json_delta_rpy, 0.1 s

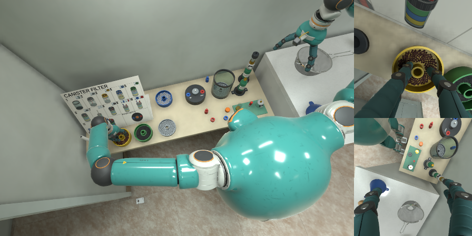R 306 -256 417, 0 1 -100, 96 29 0, 126, tips 0 -75 146, 12 74 147, -12 74 147. L 379 610 44, 0 2 -100, 23 -97 -2, 31, tips 0 39 154, 12 -8 156, -12 -9 156. Base. Camera -12 295 988, 38 -5 -93, -32 -94 -8

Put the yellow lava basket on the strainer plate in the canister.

{"left": {"grip": 0.18, "thumb": {"thumb_x": 0.0, "thumb_y": -12.1, "thumb_z": 0.5}}}
